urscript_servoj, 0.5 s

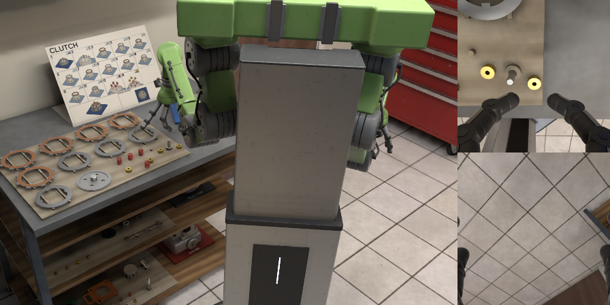R joints 20 -40 67 91 110 159 0, 349 -297 86, 0 0 -100, 0 100 0, 126, tips 18 -74 147, 18 74 147, -18 74 147, -18 -74 147. L joints 26 -20 59 79 107 163 -146, 410 359 92, 1 1 -100, 69 -73 0, 126, tips 18 97 132, 18 -104 128, -18 -22 147, -18 22 147. Torso joints 729. Base. Camera -1082 102 976, 83 3 -55, 6 -100 3
servoj([0.3575, -0.7050, 1.1615, 1.5813, 1.9243, 2.7780, -0.0047]) # right
rq_move(0) # right
set_thumb([0.018, -0.074, 0.147]) # right
set_index([0.018, 0.074, 0.147]) # right
set_middle([-0.018, 0.074, 0.147]) # right
set_ring([-0.018, -0.074, 0.147]) # right
servoj([0.4556, -0.3427, 1.0286, 1.3825, 1.8676, 2.8380, -2.5431]) # left
rq_move(0) # left
set_thumb([0.018, 0.097, 0.132]) # left
set_index([0.018, -0.104, 0.128]) # left
set_middle([-0.018, -0.022, 0.147]) # left
set_ring([-0.018, 0.022, 0.147]) # left
set_torso([0.729])
set_base([0.000, 0.000, 0.0000])

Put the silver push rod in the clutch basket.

servoj([0.3559, -0.7028, 1.1602, 1.5799, 1.9236, 2.7775, -0.0031]) # right
servoj([0.5616, -0.4170, 1.0774, 1.3900, 1.8800, 2.8257, -2.6167]) # left
set_index([0.018, -0.105, 0.126]) # left
set_middle([-0.018, -0.022, 0.148]) # left
set_ring([-0.018, 0.022, 0.148]) # left
set_base([0.000, 0.000, -0.0003])
